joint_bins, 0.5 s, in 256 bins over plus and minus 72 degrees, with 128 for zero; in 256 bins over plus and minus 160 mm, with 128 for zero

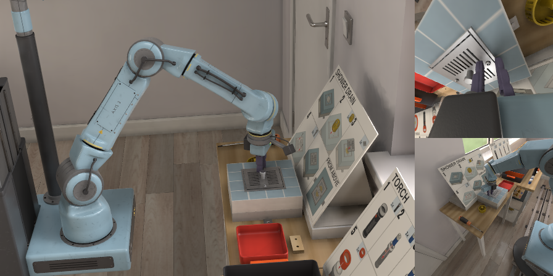R joints -21 30 -33 95 -1 71 167, 572 -13 88, 0 1 -100, 41 91 1, 18. Torso joints 346. Base. Camera 404 -1583 1078, 1 87 -49, 100 -5 -5

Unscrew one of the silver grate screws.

125 129 124 127 130 129 118 4 128 128 128 128
